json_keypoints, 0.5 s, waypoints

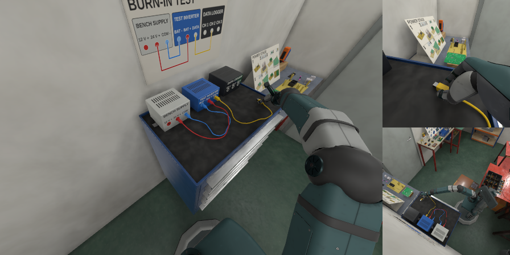R 655 489 974, 2 60 -80, 100 -3 0, 4, tips 16 34 124, 16 61 125, 7 45 65. Base. Head 55 50. Camera -16 236 1441, 37 53 -77, 82 -57 0
{"arm": {"points": [653.1, 417.0, 1070.2, 643.0, 489.1, 974.0, 667.0, 488.3, 973.9], "thumb": [15.8, 34.0, 124.1], "index": [15.5, 61.3, 124.9], "middle": [6.8, 44.9, 64.9]}, "base": [0.0, 0.0, 0.000], "head": [0.960, 0.871]}

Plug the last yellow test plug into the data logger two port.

{"arm": {"points": [639.0, 441.1, 1092.7, 629.8, 516.3, 999.0, 649.8, 516.1, 999.1], "thumb": [16.5, 40.4, 122.0], "index": [16.5, 54.3, 123.1], "middle": [6.8, 45.2, 63.7]}, "head": [0.958, 0.871]}
